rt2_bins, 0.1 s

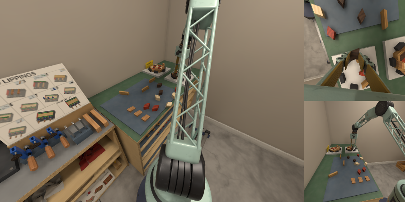R 442 -801 134, 11 2 -99, 93 -36 10, 35. Base. Head -52 41. Camera 32 144 601, 47 -59 -66, -79 -62 0

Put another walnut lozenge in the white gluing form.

0 129 110 128 125 125 143 212 128 128 128 128 128
